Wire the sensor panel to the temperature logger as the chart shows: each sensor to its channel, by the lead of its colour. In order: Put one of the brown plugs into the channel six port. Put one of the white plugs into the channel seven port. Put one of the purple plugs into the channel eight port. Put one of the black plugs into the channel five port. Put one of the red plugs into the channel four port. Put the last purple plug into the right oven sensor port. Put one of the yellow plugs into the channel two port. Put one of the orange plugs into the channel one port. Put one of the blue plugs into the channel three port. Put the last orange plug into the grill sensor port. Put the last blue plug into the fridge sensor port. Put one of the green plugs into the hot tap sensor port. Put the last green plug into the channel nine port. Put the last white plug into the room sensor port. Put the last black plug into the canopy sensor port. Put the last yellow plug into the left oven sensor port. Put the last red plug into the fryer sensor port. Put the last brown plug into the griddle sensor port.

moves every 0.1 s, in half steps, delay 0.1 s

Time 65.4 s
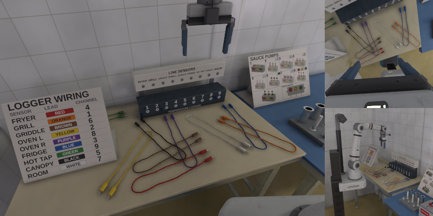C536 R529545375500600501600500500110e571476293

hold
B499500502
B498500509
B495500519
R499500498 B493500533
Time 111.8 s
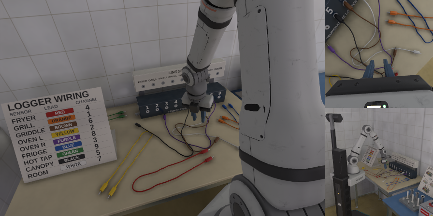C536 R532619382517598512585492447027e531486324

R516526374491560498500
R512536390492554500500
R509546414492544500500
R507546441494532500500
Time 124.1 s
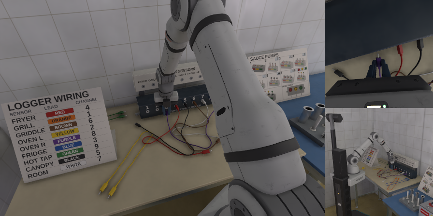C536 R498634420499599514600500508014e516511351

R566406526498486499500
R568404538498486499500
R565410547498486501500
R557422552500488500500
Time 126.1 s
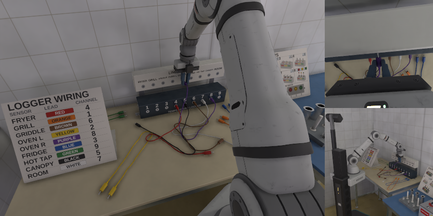C536 R522603440497599512597500526014e532506349

R496498514
R498500513
R498500515
R496500516
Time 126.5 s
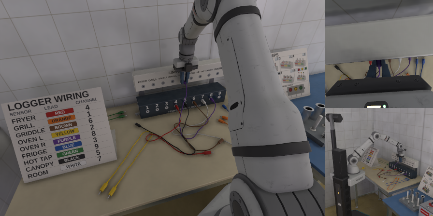C536 R521603442497599512597500526014e532508351

R495500518
R496500520
R496500520
R494500523
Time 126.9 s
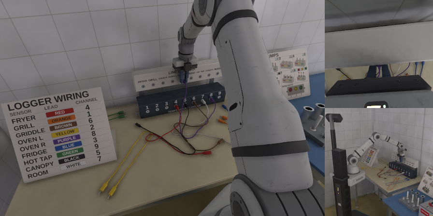C536 R521603444497599511597500526014e531510353

hold
hold
R498500509
R499500502
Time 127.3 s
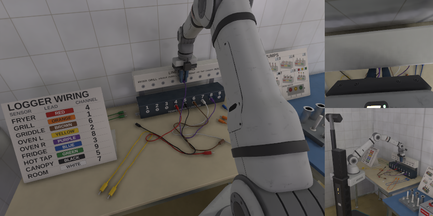C536 R520603445497599511597500526014e531511354

R500500500
R501500498
hold
hold
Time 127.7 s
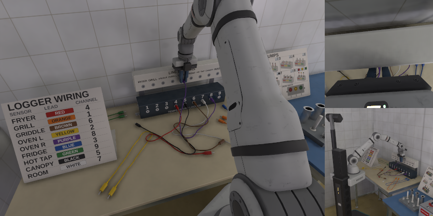C536 R520603445497599512597500526014e531510353

hold
R501500498498500499513
hold
hold
hold
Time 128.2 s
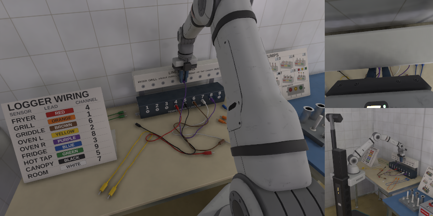C536 R520603445497599512597500526018e531510353

hold
hold
R499488496
R499472490501498502500
R494464479501494502500
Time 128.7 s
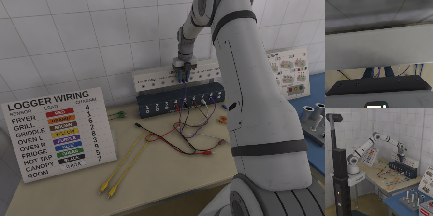C536 R520603445497599511597500526027e531510353

R488470466500486500500
R472482450500474500500
R458492431500460500500
R448502411500450500500
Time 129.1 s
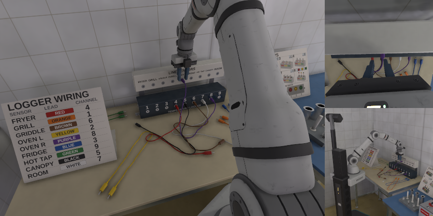C536 R518597438495599511594500535027e531503347

R439510397500442500500
R431518391500436500500
R431520389500434500500
R431524389501434502500
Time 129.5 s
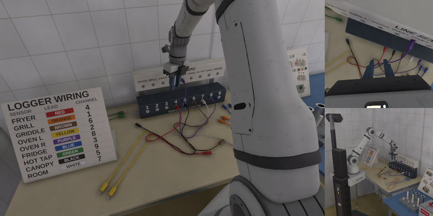C536 R506599419492599509573500569027e527494335

R431524389499434502500
R431526389498434501500
R431524389500434500500
R430526387501434502500
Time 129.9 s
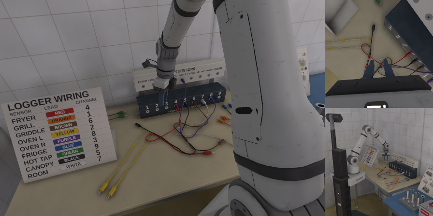C536 R492604396488599505533500594027e522488325

R433524389499434502500
R433524391498434501500
R431524391498434501500
R431526389498434501500
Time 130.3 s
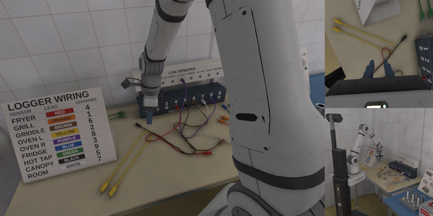C536 R478610373487599499487500599027e517485317

R433526389498436501500
R433528391499436502500
R433530391499434502500
R435536396499436502500
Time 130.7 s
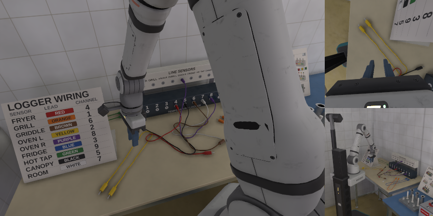C536 R464615350489599493444500583027e509485311

R439544402498440501500
R447552416498448501500
R459554433498458501500
R472550456499472502500
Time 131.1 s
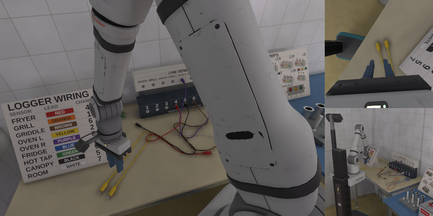C536 R452624330493599488414500552027e497488307

R484538476501484502500
R495524489500494500500
R499510496
hold
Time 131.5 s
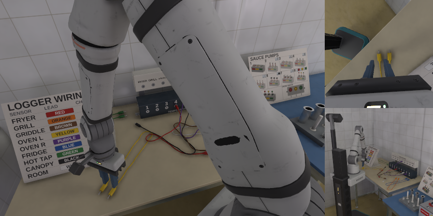C536 R448632323495599488408500539027e489493307

hold
hold
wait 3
R498514501
R496530501
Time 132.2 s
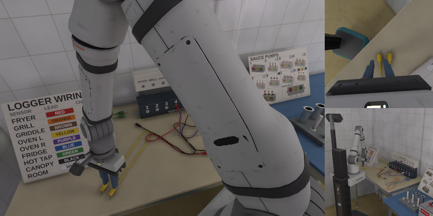C536 R448633323495599487408500539027e489493307

R496542501
R498542501
R500536500
R500526500
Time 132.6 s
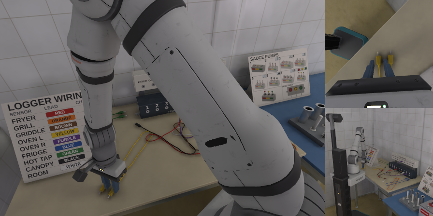C536 R447641323495599487408500539027e484498311

hold
hold
R502500499
hold
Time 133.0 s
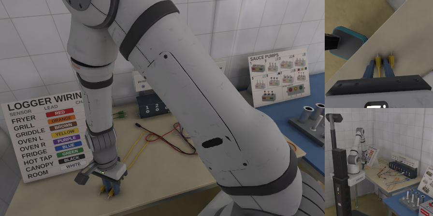C536 R447643323495599487408500539027e481500312

R500500500500502500473
hold
R500498500500500500500
hold
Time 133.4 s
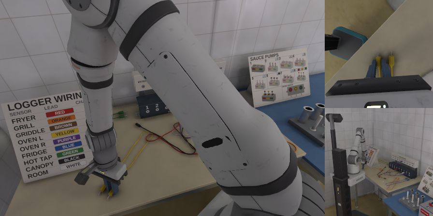C536 R447643323495599487408500540014e481500312

R500500500
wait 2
R503480503500504500500
R505460511500510500500
R512442526500526500500
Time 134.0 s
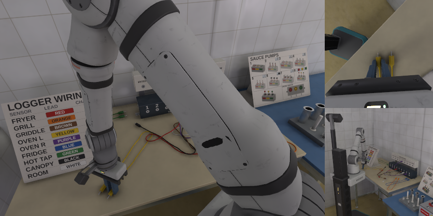C536 R447642324495599487409500540014e482499312

R521434542500542500500
R529432560500556500500
R535436573500564500500
R540452582500570500500
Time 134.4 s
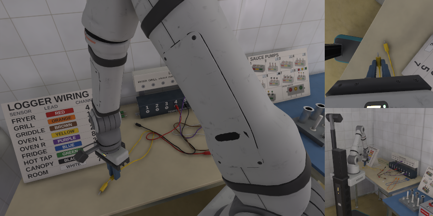C536 R451629332491599489423500563014e494491310

R542468590499574498500
R544482595499576498500
R543490602501576498500
R545494601502576499500
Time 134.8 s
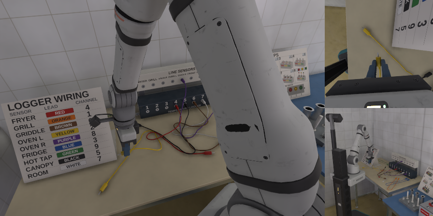C536 R461622352486599495471501596014e505488316

R544496604502578499500
R544498604501578498500
R544500604501576498500
R542502604502576499500
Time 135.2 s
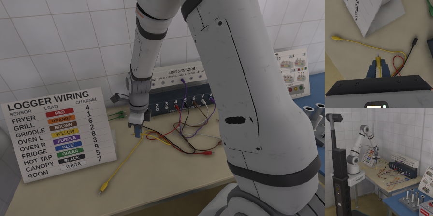C536 R469621371486599502518501598014e509490322

R544504604502576499500
R545508606499578498500
R544514604499576498500
R542526596502572499500
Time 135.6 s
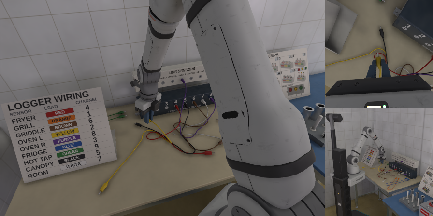C536 R478621392490599509567500575014e512495331

R539536586502564499500
R532544570502552499500
R523548556500540500500
R515540537502524499500
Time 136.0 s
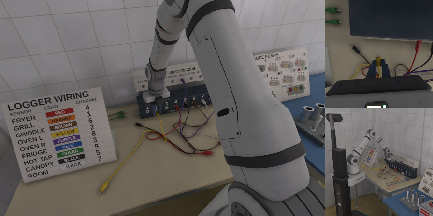C536 R485628411495599512593500538014e513504343

R506528521502512499500
R502512508
R501504502500502500500
hold
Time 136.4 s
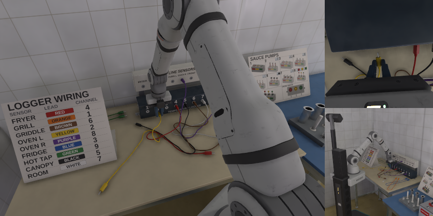C536 R487634416497599513596500526014e512509348

hold
hold
hold
hold
R499498504
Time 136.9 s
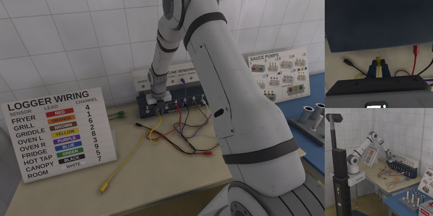C536 R487634416497599513597500526014e512510348

R497496511
R496496516500502500500
R496498516
R496500514500500500500
